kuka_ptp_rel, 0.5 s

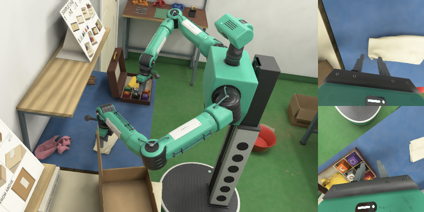R joints 107 48 -125 121 -92 60 -88, 487 -211 911, 3 9 -100, 37 92 9, 37. L joints 71 39 -83 90 74 -83 36, 635 215 854, 4 0 -100, -26 -97 -1, 41. Torso joints 646. Base. Camera 417 1350 2007, -3 -79 -61, -99 -6 13

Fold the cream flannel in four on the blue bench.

R: PTP_REL {A1 0.70, A2 2.14, A3 -0.70, A4 -0.27, A5 1.49, A6 2.34, A7 -9.66}
L: PTP_REL {A1 -0.93, A2 -0.76, A3 1.59, A4 -3.23, A5 2.16, A6 0.11, A7 4.11}
